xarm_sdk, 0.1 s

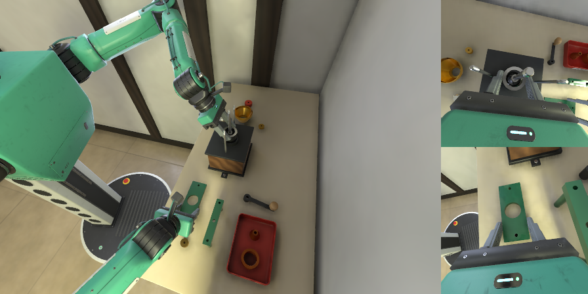R 519 -155 816, 15 63 -77, 97 -23 0, 55. L 654 80 953, 54 -14 -83, -24 -97 1, 50. Base. Camera 688 -379 1474, -9 60 -80, 100 7 -6
right.set_servo_cartesian([519.3, -154.9, 816.2, 179.9, -40.0, 76.6])
right.set_gripper_position(426)
left.set_servo_cartesian([653.9, 80.0, 952.9, 179.5, -34.2, -13.4])
left.set_gripper_position(384)
base.move(0.0, 0.0, 0.0)

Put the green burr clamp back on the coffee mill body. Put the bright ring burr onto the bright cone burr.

right.set_servo_cartesian([519.6, -154.4, 815.3, 179.8, -40.1, 76.6])
right.set_gripper_position(350)
left.set_servo_cartesian([655.1, 79.4, 948.9, 179.5, -34.2, -13.4])
left.set_gripper_position(308)
